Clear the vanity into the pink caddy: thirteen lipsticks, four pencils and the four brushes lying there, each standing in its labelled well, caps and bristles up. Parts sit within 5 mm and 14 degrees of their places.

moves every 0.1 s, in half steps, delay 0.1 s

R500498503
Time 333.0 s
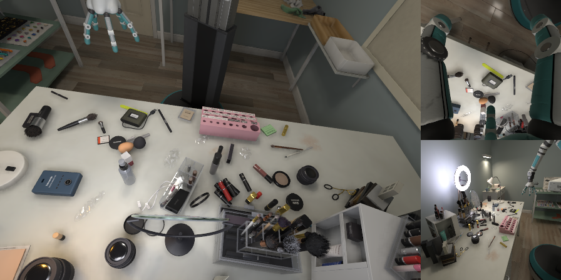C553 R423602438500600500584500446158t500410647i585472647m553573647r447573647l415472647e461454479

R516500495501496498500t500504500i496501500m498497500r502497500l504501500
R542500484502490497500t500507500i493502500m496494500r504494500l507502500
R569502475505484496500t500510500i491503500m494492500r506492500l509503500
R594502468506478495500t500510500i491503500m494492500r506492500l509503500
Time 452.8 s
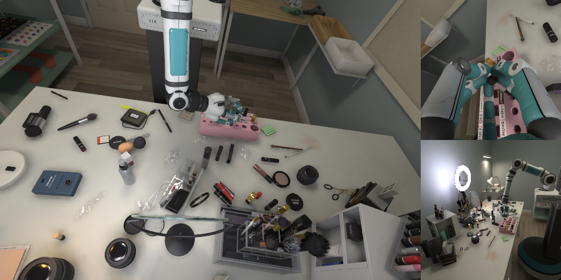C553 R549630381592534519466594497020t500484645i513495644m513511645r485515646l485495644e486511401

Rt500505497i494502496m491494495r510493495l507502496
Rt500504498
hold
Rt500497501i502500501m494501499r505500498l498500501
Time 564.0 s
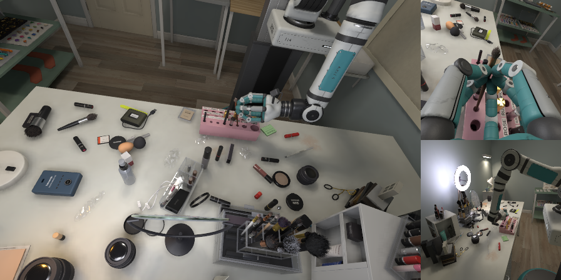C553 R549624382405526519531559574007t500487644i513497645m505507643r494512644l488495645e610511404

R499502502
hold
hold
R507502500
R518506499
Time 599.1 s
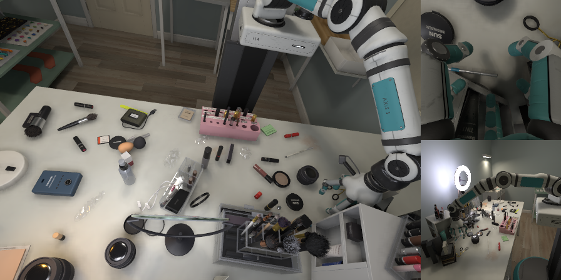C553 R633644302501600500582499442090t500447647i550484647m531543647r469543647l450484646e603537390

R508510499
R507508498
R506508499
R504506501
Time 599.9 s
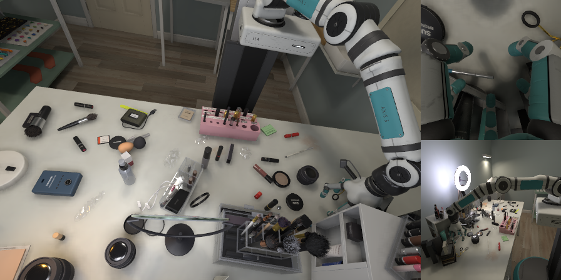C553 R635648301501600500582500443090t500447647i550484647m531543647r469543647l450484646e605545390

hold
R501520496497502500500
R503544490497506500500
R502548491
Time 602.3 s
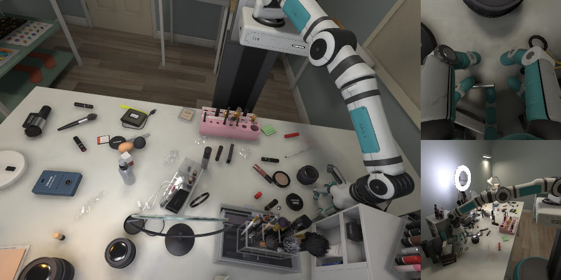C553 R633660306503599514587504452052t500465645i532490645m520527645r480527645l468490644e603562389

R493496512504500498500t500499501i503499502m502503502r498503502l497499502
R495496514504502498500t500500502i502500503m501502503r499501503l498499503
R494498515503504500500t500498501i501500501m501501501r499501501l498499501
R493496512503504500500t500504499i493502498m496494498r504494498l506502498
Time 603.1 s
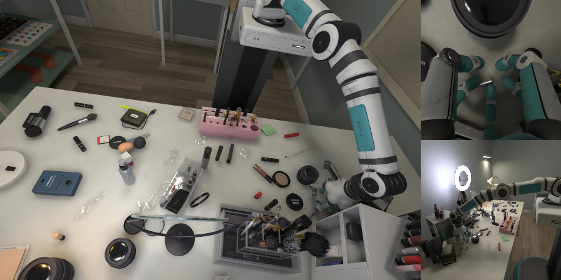C553 R631660311505598519586505448035t500472644i523492643m514520643r486519643l477492643e602556389

Rt500500502m502503503r498503503l497499503
Rt500501500i499501500m499499500r501499500l501500500
Rt500505498i492503497m495493497r505493497l508502497
R498494503t500501500i499500500m499499500r501499500l501500500
R499476502t500503499i497501499m498497499r502497499l503501499
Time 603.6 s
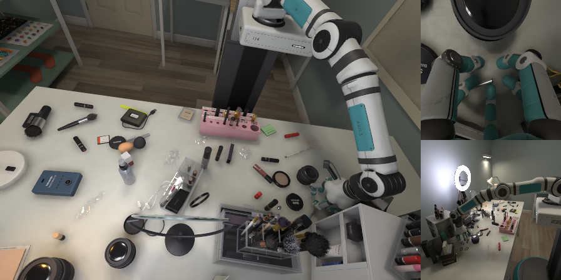C553 R631659311505598519585506448034t500473645i523493645m514519645r486520645l476492645e601555389

R498458499500502500500t500498502i504499502m502504502r498503502l496499502
R496454495499510502500t500499501m502503501
R493462492499520504500i502499501m501502501r499502501l498500501
R493472492497544510500t500501500i498500500m499499500r501499500l501501500
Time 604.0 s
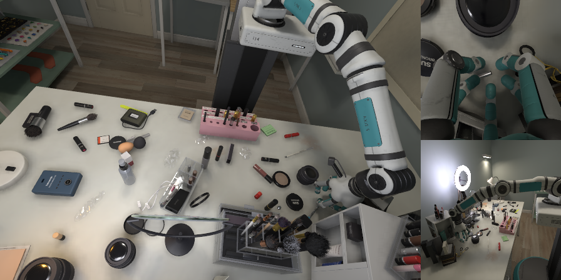C553 R631653310505598519583506445037t500472646i525492646m515521646r485521646l474491646e601550388

R493482492495568514500t500505498i493502497m496494497r504494497l506502497
R495488494494580515500t500501500i499500500m500499500r500499500l500499500
R495494496494584515500i502500501m501501501r499501501l499500501
R497498498492586514500
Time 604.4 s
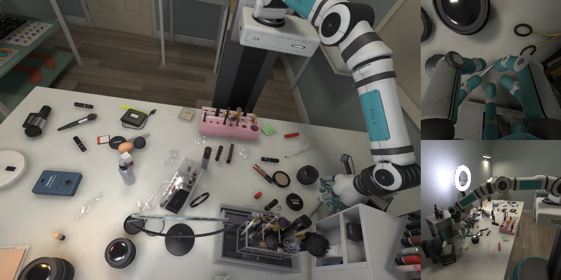C553 R629649308503599514549510414031t500475646i521493645m513518645r486518645l477492645e601544389

R498500496490586510500
R497504498490584507500
R496508499490582507500r500501500
R497508500491570506500
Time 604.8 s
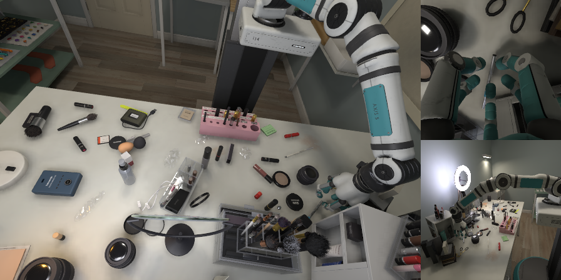C553 R629650307501600506486506401036t500474646i525492647m515521646r485520647l475492647e602539390

R499506502493554502500
R499500502494530501500
hold
hold
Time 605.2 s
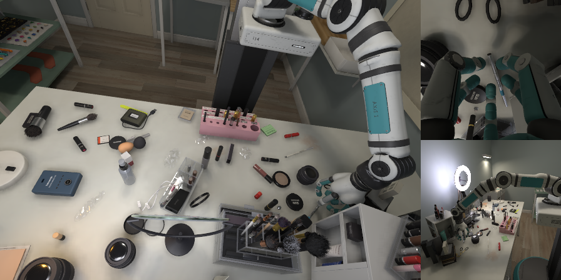C553 R629651306500600500448500415036t500474646i525492647m515521646r485521647l475492647e603537390

hold
R480500490501500498500
R464506481
R466522485
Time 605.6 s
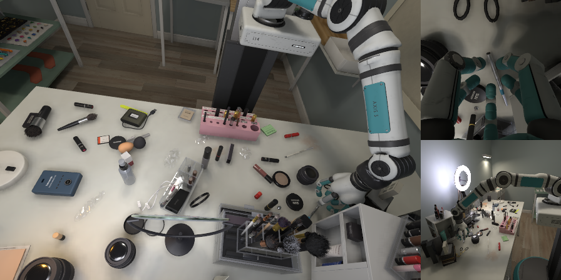C553 R628651305500600500447500415036t500474646i525492647m515521646r485521647l475492647e602537390

R483538492
R491542498
R496538502
R499522502
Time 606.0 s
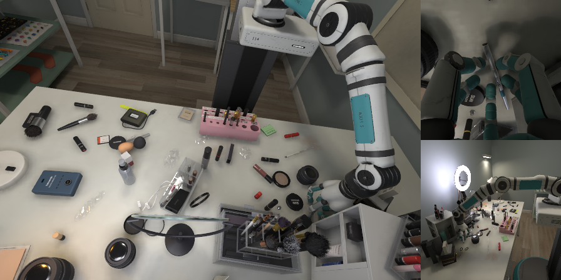C553 R623659302500600500447501415036t500474646i525492647m515521646r485521647l475492647e600546388

Ri501500500
Rt500503500i497501500m498498500r502498500l503501500
R498508503t500506500i494502500m496495500r504495500l506502500
Rt500509500i491503500m494492500r506492500l509503500
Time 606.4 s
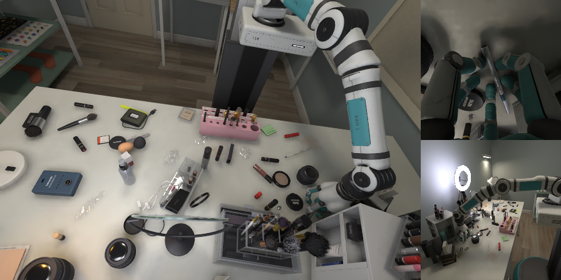C553 R623661302500600500447500415035t500474646i524492646m515520646r485520646l475492646e600548388

Rt500511500i490503500m494491500r507491500l511503500
Rt500501499i498501499m499498499r502498499l502500499
Rt500502497i495502496m497496496r503497496l504501496
hold
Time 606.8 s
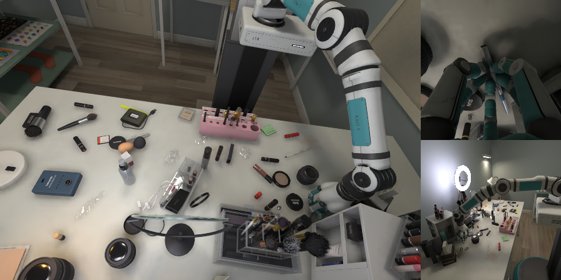C553 R623661302500600500447500415018t500483647i517494647m510514647r490513647l485495646e600548388

Rt500505498i492502497m496494497r504496497l505502498
Ri493502498r504497499
hold
hold
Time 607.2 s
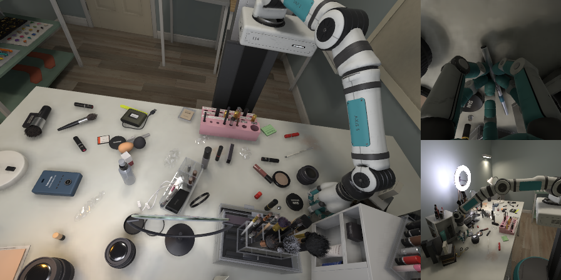C553 R623661302501600500447500415015t500484645i516496645m509512645r490510644l489496643e600548388

R498488503
R500468503
R504446508
R508430519t500503499i494501497m496496497r504497498l502501499
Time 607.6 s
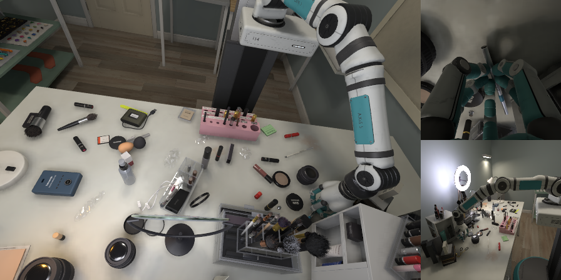C553 R623657302500600500447500415013t500485644i514497645m509511645r490510645l489496643e600546388

R515420534i493501496m495495497r505496497l503501498
R521416548501500498500t500504498i492501496m495494496
R525426564505504494500
R528440576510510490500
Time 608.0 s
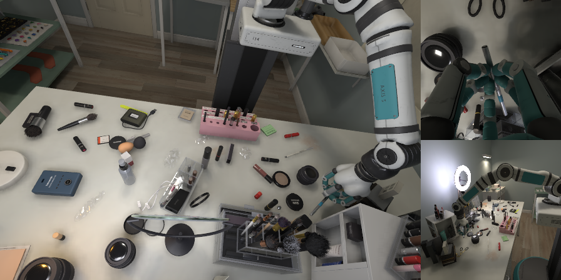C553 R627640310502600500447501415011t500486645i514497645m509511645r490509644l490496643e601526393

R535454589516516482500
R544464598524522475500
R548470599527526470500
R552472597528530469500
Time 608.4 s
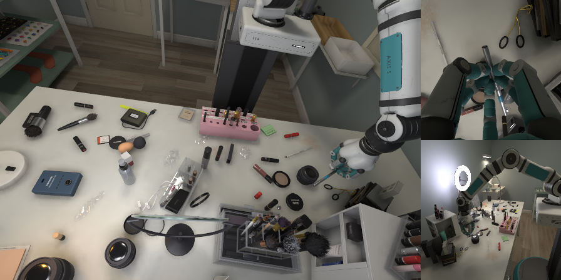C553 R636631331517598512437520425011t500486644i514497645m509511645r490509644l490496642e600509400

R556468595531536466500
R561464591533540462500
R564454581534546458500
R565446569535552454500
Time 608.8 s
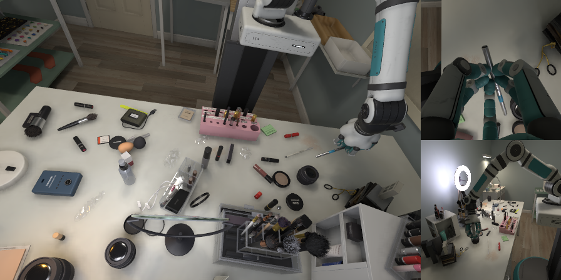C553 R650623351546585524429552452011t500486644i514497645m509511645r490509644l490496642e599500406

R557440553535554454500
R548440536531552458500
R533450520524544465500
R518466509516534475500
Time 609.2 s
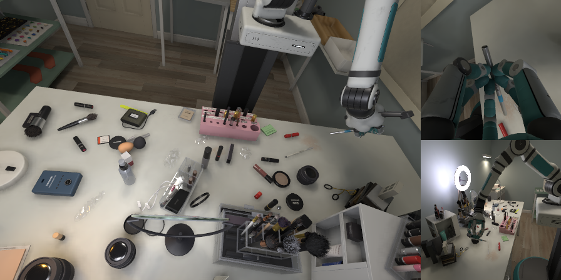C553 R663610361578560517440580495011t500486644i514497645m509511645r490509644l490496642e596493411

R506482502510518487500
hold
R499496502
hold
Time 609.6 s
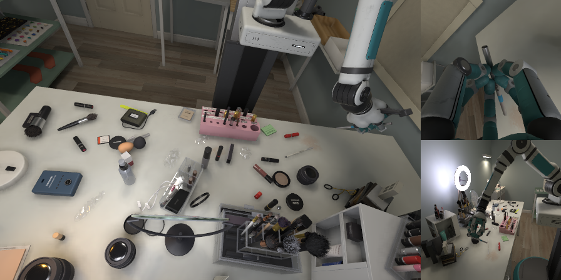C553 R665607362584553511446584507011t500486644i514497645m509511645r490509644l490496642e595491413

hold
hold
B500499500
B499494500
B498486500
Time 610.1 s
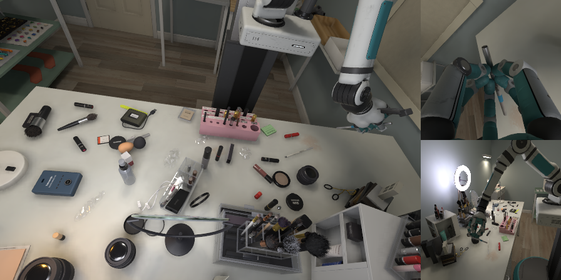C553 R665607362584553511446584507011t500486644i514497645m509511645r490509644l490496642e595491413

R495498504498500499500 B497478500
B496472500
B494466500
B493459500
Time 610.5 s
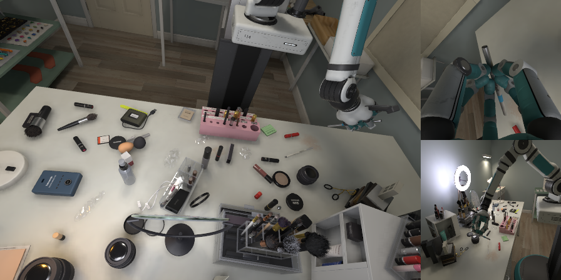C553 R652607364584553510447584506011t500486644i514497645m509511645r490509644l490496642e582491415

B493454500
R496496502 B493449500
B492444500
B491440500
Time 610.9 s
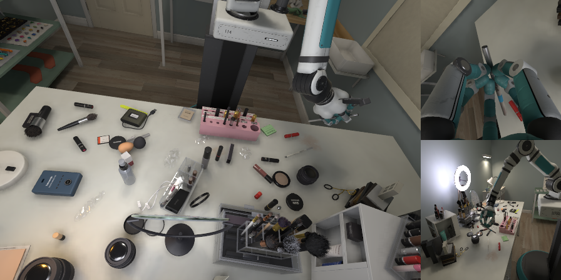C553 R634607368584553510447584506011t500486644i514497645m509511645r490509644l490496642e566491419

B490437500
B489434500
B489432500
B489431500
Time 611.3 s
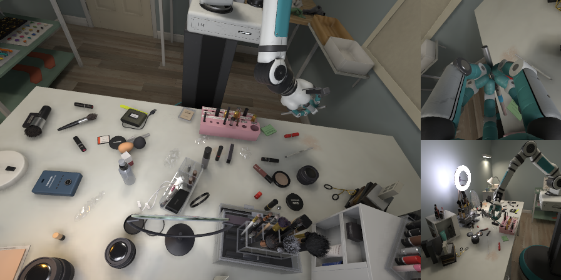C553 R605607375584553511447584506011t500486644i514497645m509511645r490509644l490496642e539491425

B490431500
B490431500
B490432500
B489434500
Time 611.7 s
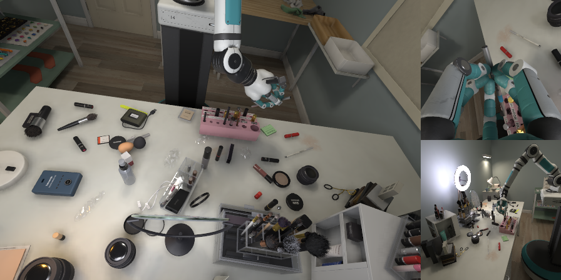C553 R575607381584553511447584506011t500486644i514497645m509511645r490509644l490496642e508491431

B490436500
B491439500
B491443500
B492448499
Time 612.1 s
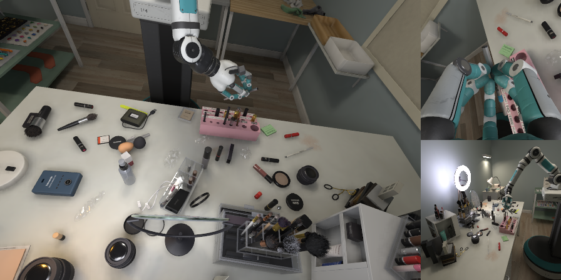C553 R544607388584553511447584506011t500486644i514497645m509511645r490509644l490496642e474491439

B493453500
B493458500
B494464500
B496471500
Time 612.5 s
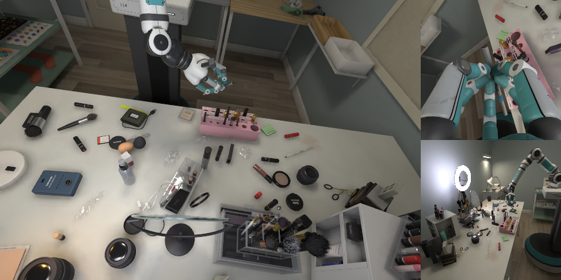C553 R527607392584553510447584506011t500486644i514497645m509511645r490509644l490496642e459491442

B497478500
B497485500
B498491500
hold
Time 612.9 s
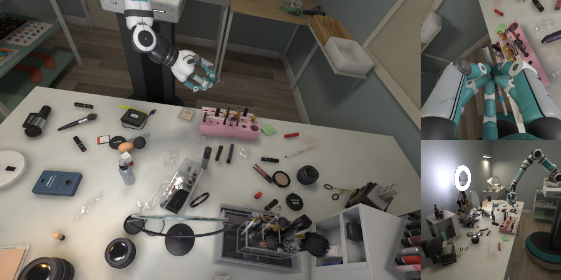C553 R518607394584553510447584506011t500486644i514497645m509511645r490509644l490496642e448491444

hold
hold
hold
hold
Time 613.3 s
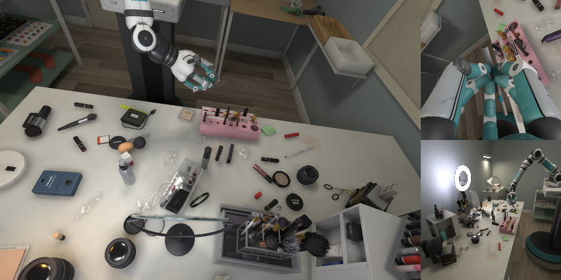C553 R518607394584553510446584506011t500486644i514497645m509511645r490509644l490496642e447491445

hold
hold
R512504491494504485500
R524508481486508469500
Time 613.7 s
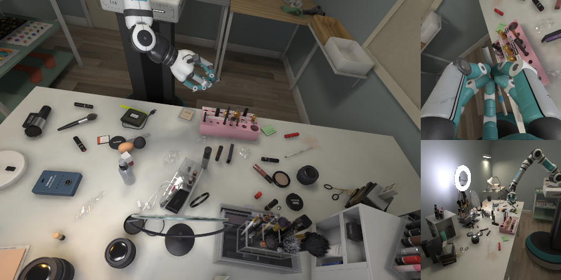C553 R518607394585551510448585506011t500486644i514497645m509511645r490509644l490496642e447491445

R534514471474510458500
R542516464460514453500
R542520467453518460500
R536522475453520470500
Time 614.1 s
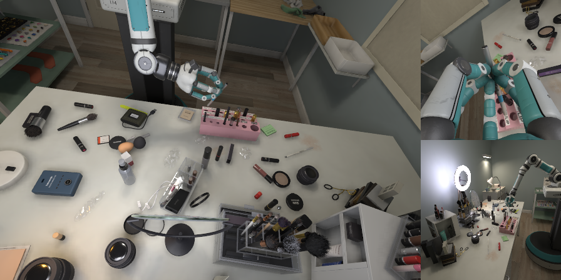C553 R528610385598520491479596484011t500486644i514497645m509511645r490509644l490496642e453506434

R524524485466514479500
R509524494483508490500
R500514500492504497500
R498504503498502499500
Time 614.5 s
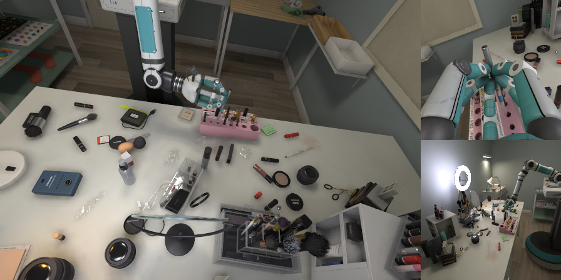C553 R532615382598508481486594469011t500486644i514497645m509511645r490509644l490496642e456515431

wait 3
R499496502
hold
R500496503
hold
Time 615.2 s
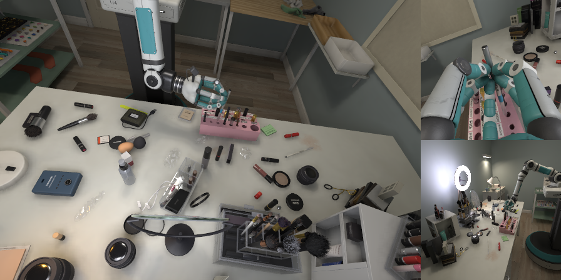C553 R532615382598508481486594469011t500486644i514497645m509511645r490509644l490496642e457516430

R499496502
hold
hold
R499498502496500499500
R500500500492500497500
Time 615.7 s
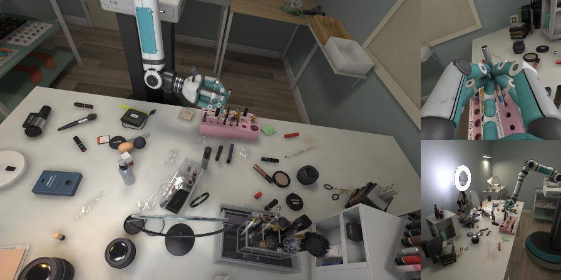C553 R532615382598507481487594468011t500486644i514497645m509511645r490509644l490496642e457516430

R500508500
R499514502
R499512502
R499508502
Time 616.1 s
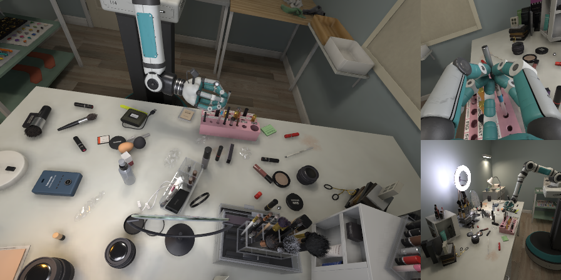C553 R532617382598506481488593466011t500486644i514497645m509511645r490509644l490496642e457518429

R499508502
R498508503
R498510503
R499510502
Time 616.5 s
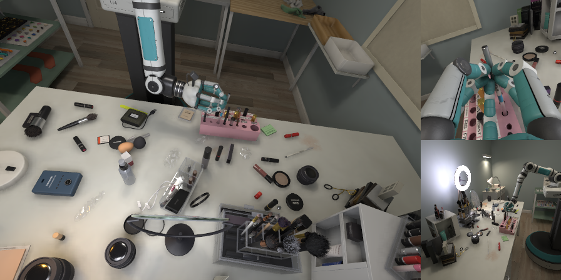C553 R532619382598506481488593466011t500486644i514497645m509511645r490509644l490496642e458520428

R499506502
hold
hold
R499502502499500504500
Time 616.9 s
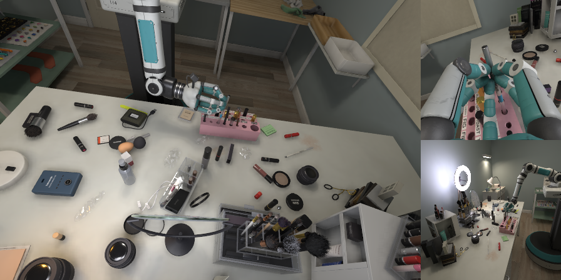C553 R532621382598506481488593466011t500486644i514497645m509511645r490509644l490496642e458522428

R498508503500500507500
R495510504501500508500
R490512503502500511500
R489518502504500515500
